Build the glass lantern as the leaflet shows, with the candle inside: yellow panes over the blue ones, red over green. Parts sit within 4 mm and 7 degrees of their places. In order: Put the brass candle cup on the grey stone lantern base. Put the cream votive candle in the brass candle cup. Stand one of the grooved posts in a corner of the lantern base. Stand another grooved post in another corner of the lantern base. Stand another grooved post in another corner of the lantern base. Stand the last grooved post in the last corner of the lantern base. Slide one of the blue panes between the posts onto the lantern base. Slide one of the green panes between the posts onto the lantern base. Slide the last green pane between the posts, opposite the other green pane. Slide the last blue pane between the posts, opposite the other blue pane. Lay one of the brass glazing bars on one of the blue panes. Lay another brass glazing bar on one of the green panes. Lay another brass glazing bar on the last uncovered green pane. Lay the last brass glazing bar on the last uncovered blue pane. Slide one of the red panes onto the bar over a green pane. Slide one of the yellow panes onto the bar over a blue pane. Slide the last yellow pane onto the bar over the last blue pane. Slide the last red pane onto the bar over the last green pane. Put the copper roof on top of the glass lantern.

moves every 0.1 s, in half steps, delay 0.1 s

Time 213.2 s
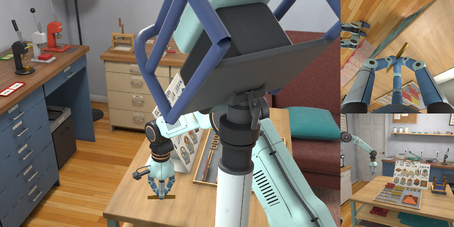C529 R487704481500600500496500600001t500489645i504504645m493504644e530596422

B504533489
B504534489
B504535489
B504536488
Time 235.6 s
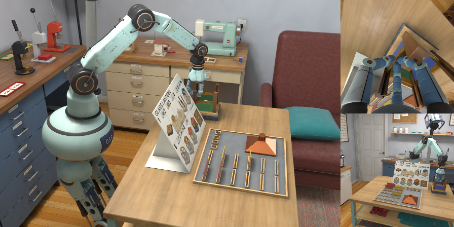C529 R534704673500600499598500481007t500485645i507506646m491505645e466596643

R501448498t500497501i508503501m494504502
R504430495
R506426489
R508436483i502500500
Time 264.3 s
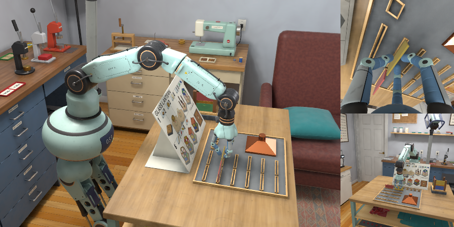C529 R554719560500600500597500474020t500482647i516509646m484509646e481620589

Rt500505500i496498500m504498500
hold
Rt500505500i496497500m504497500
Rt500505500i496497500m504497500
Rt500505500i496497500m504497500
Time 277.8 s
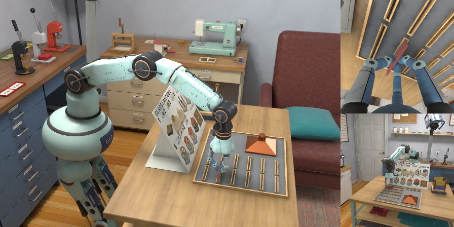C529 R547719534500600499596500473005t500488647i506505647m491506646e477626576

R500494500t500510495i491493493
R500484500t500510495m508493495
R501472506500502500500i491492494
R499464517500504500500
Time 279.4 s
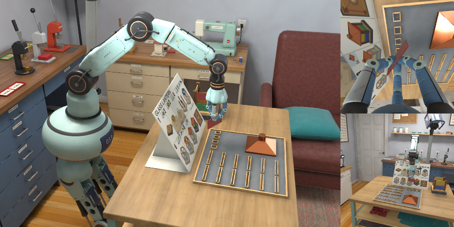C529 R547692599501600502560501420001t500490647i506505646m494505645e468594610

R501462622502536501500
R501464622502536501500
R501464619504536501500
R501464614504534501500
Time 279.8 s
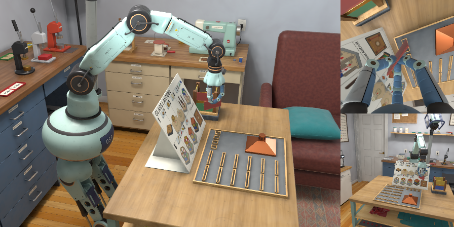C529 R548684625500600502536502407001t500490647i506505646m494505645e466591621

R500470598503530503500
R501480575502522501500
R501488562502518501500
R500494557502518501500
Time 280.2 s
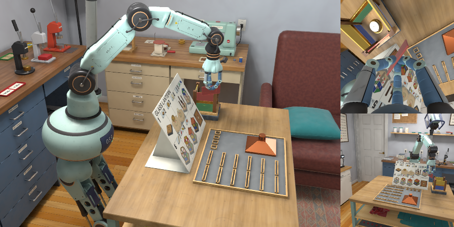C529 R548679645500600503517503401001t500490647i506505646m494505645e466592629

R500498570503520500500
R501498588503526500500
R501500604503530503500
R500500611503532503500
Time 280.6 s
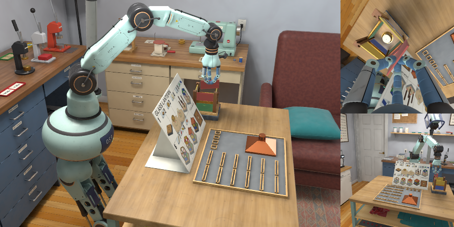C529 R548678662501600505499505400001t500490647i506505646m494505645e467595637

R500504598502528501500
R499508574502522501500
R501510547502514501500
R501508518
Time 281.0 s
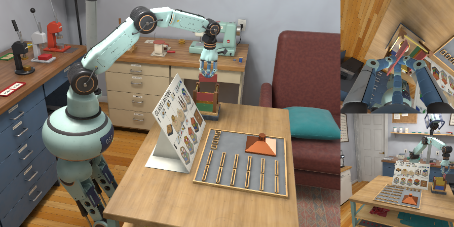C529 R548679681500600505480505402001t500489647i506505646m494505645e470600645

R501506506501502498500i491493494m508493495
R500504500
hold
hold
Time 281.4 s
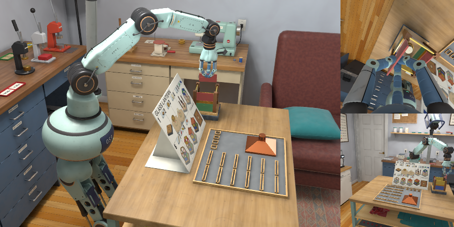C529 R548680682501600506478506403001t500489647i506505646m494505646e470600645

hold
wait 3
R501504498500500503500
R501508496499500504500
R503512497
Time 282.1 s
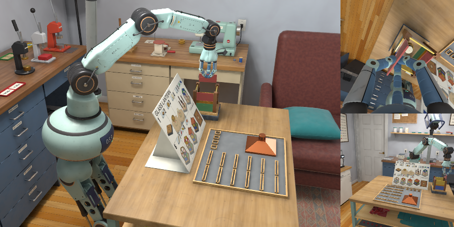C529 R548681682499600506478505403001t500489647i506505646m494505646e471601645

R501512498
R500510500
R500508500
R500506500
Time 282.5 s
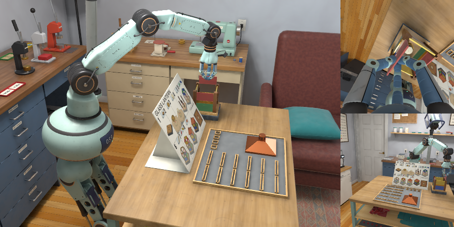C529 R548684681499600506478505403001t500489647i506505646m494505646e471602645

hold
hold
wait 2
R500512500502500501500
R499526502
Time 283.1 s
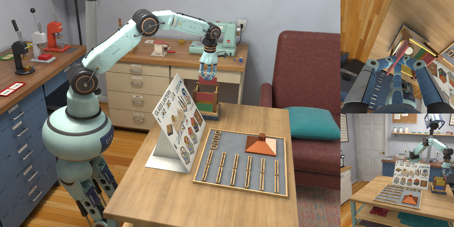C529 R548684681499600506478505403001t500489647i506505646m494505646e471603645

R500544500
R500552500
R500542500
R500526500
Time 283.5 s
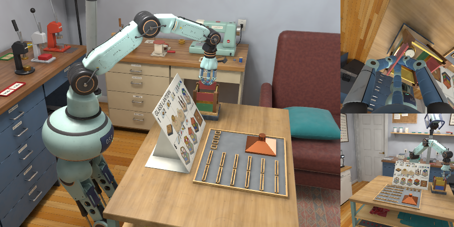C529 R548694682498600506478506403001t500489647i506505646m494505646e473605646

R500512500
hold
hold
Rt500508496i492494494m507495495
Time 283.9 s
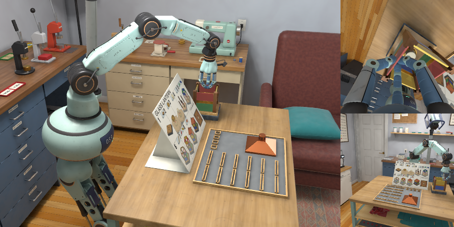C529 R548696682498600506478506403002t500489647i506505646m493505645e474606646

Rt500503498i498498498m502498498
Rt500497499i505502500m495502500
Rt500495500i507503501m493503501
Ri508503501m493503502
hold
Ri502501500
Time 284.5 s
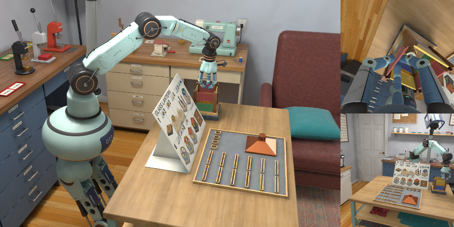C529 R548696682498600506478506403015t500484647i513508647m487508647e474606646

Rm500499500
Rm500499500
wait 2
R500490500
R501478498
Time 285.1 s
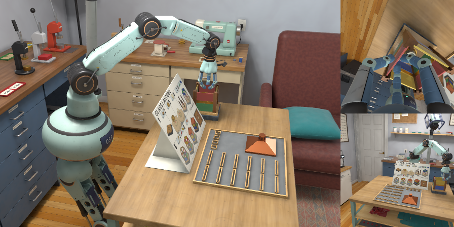C529 R548695682498600506478506403016t500484647i514508647m486507647e473606646

R501464493499502502500
R504458483499506502500
R507464462499516502500
R514474439497526500500
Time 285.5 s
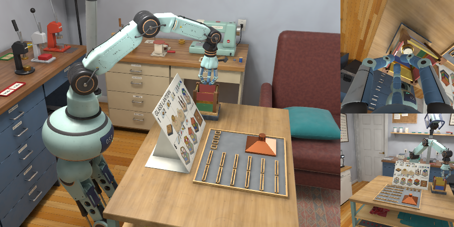C529 R549687677498600506472505404016t500484647i514508647m486507647e472603643

R519482413494536501500
R520488395494544501500
R521494391494546501500
R521496398496544499500
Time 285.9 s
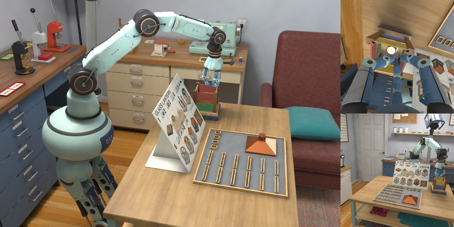C529 R553684656499600503444502417016t500484647i514508647m486507647e473600634

R516496423496534499500
R511498445496524499500
R507500469497514500500
R503500487
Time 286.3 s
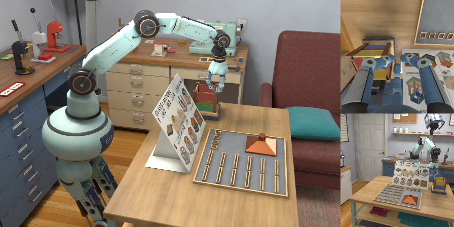C529 R556684643500600501429500429016t500484647i514508647m486507647e473600629

hold
R501500498
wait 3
B499501499
B499502498
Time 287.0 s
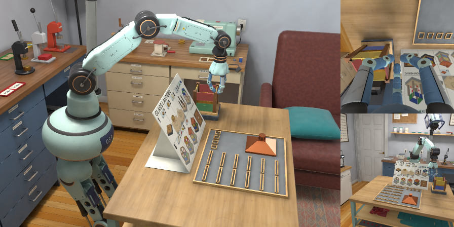C529 R556684643499600500429500429016t500484647i514508647m486507647e473600629

B498504496
B497506494
B496508492
B495510490
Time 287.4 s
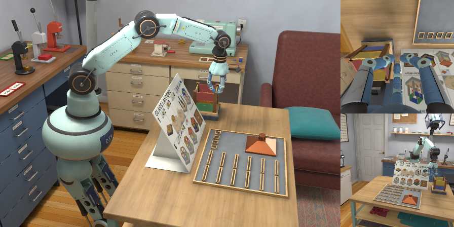C529 R556684643499600501428500430016t500484647i514508647m486507647e473600630

B494512489
B493513487
B493514486
B492516484
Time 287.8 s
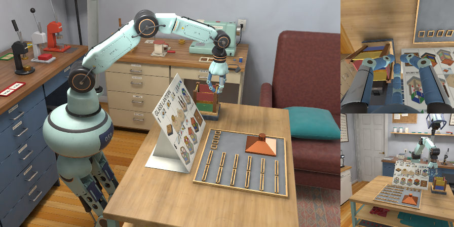C529 R556684643499600501426500433016t500484647i514508647m486507647e472600634

B491518482
B490520480
B489521479
B489523478
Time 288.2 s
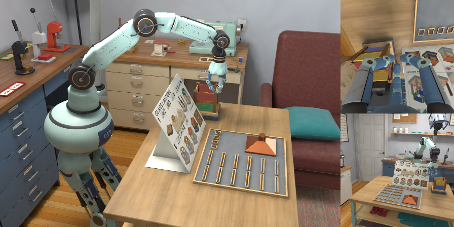C529 R555684643499600501422500437016t500484647i514508647m486507647e471600639

B488524476
B488526475
B487527473
B486528472
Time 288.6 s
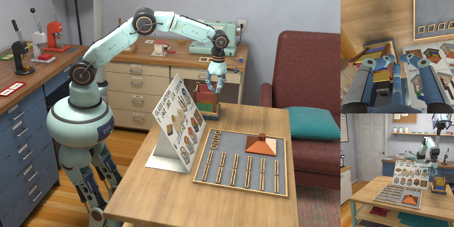C529 R554684644500600501418500443016t500484647i514508647m486507647e470600646

B485529471
B485531470
B485532469
B484534467
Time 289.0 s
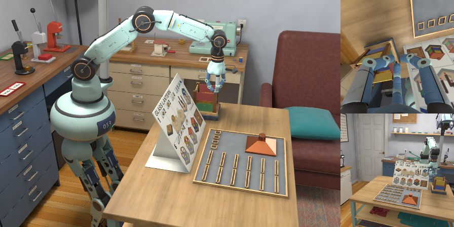C529 R553684645500600501413500451016t500484647i514508647m486507647e470600654

B483534466
B483535465
B483536465
B483537464
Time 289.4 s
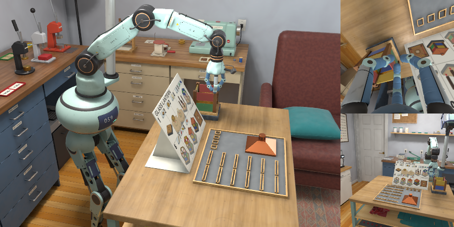C529 R552684645500600501408500460016t500484647i514508647m486507647e470600664

B482537463
B481539461
B481539462
B481540462
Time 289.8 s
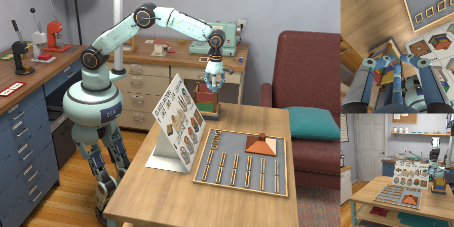C529 R551684646500600501404500471016t500484647i514508647m486507647e472600674

B481540460
B481540460
B481541459
B480542459
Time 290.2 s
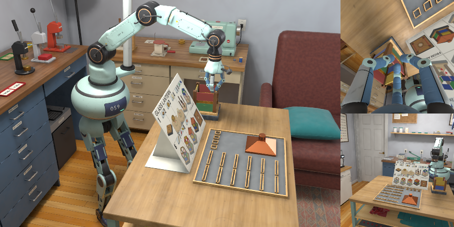C529 R550684647500600501402500482016t500484647i514508647m486507647e475600685

R502500501 B480542459
B480542460
B480541460
B480542459
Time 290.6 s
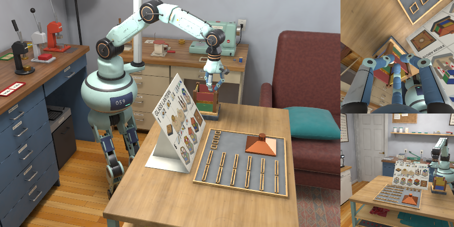C529 R550684649500600501400500495016t500484647i514508647m486507647e480600695

B480542458
B480542458
B481541460
B481541460
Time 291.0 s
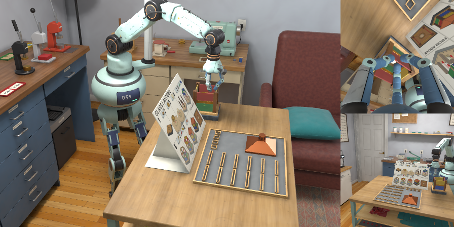C529 R549684651500600501400500507016t500484647i514508647m486507647e485600705

B481541460
B481540461
B481540461
B481539462
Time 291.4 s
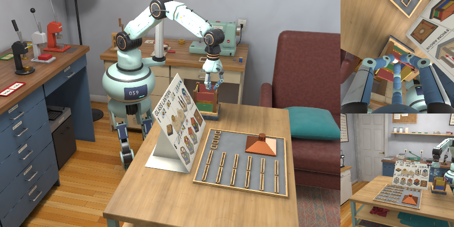C529 R549684652500600501402500519016t500484647i514508647m486507647e492600714

B482538462
B482537463
B482536464
B483535466
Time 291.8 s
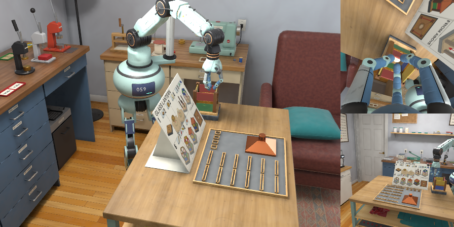C529 R549684653500600501405500530016t500484647i514508647m486507647e499600721

B484534467
B484534467
B484533468
B485532469
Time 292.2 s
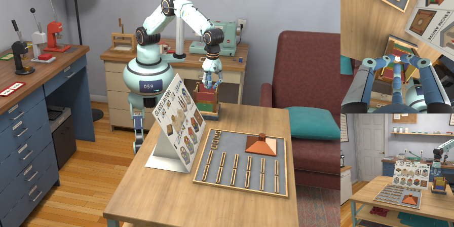C529 R549684654500600501408500540016t500484647i514508647m486507647e506600727

B486529471
B486529471
B486528472
B487526474
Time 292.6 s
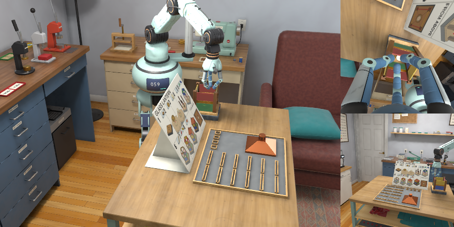C529 R549684655500600501412500548016t500484647i514508647m486507647e513600731

B488524476
B489523478
B489522478
B490520480
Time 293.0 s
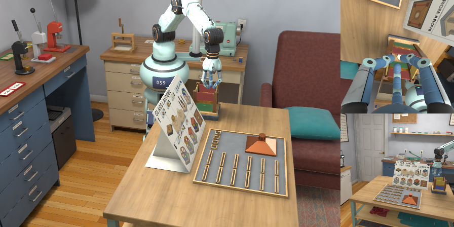C529 R549684656500600501416500554016t500484647i514508647m486507647e518600734

B491519482
B492517484
B492515485
B493513486
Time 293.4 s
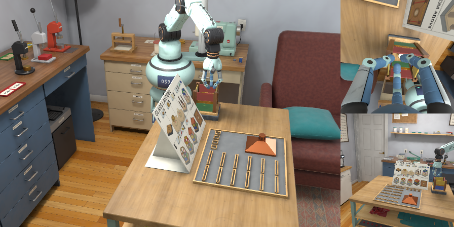C529 R549684657500600501419500558016t500484647i514508647m486507647e523600737

B494511488
B495510490
B496508492
B497506494
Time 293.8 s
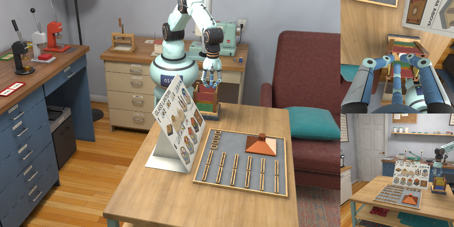C529 R549684657500600501421500561016t500484647i514508647m486507647e525600738

B497505495
hold
B499501499
hold
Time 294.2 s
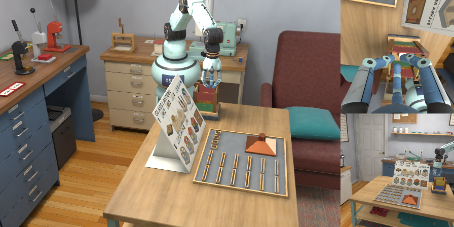C529 R549684658500600501422500562016t500484647i514508647m486507647e526600738

hold
hold
hold
B501502499
B502506499
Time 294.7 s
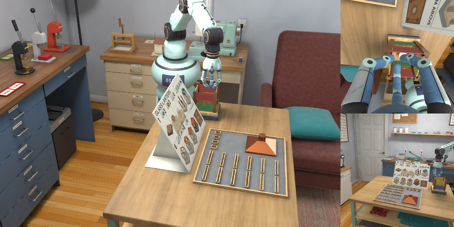C529 R549684658500600501422500562016t500484647i514508647m486507647e526600738

B503511498
B504515496
B506519495
B508523494
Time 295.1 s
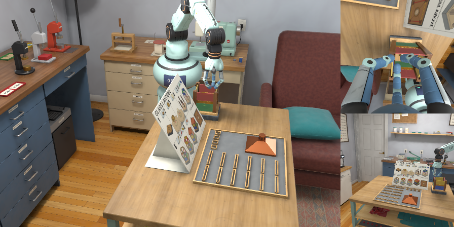C529 R553684655500600501422500563016t500484647i514508647m486507647e531600735

B509527494
B509530493
B510532492
B511534492
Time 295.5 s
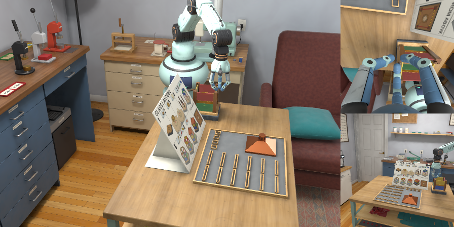C529 R561684648501600501424500564016t500484647i514508647m486507647e542600729

B511536492
B512537491
B512537491
B512537491
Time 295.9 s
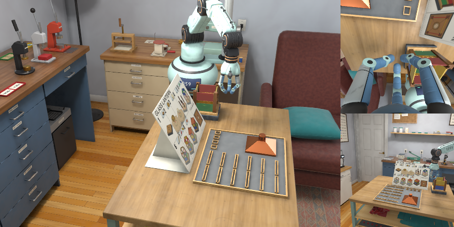C529 R572684640500600501425500566016t500484647i514508647m486507647e554600721

B512537491
B511536491
B510534492
B510531492
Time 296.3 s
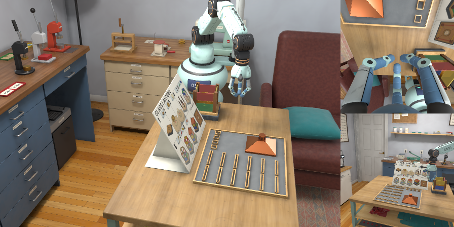C529 R582684631500600501427500568016t500484647i514508647m486507647e567600712

B509528493
B508526494
B507522495
B506518496
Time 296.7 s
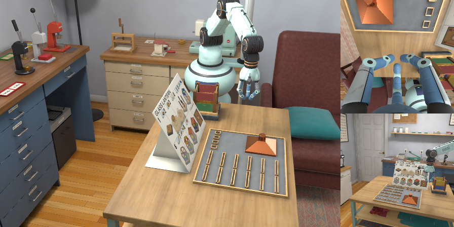C529 R590684624500600501428500570016t500484647i514508647m486507647e576600706

B504514496
B503509497
B502504499
hold
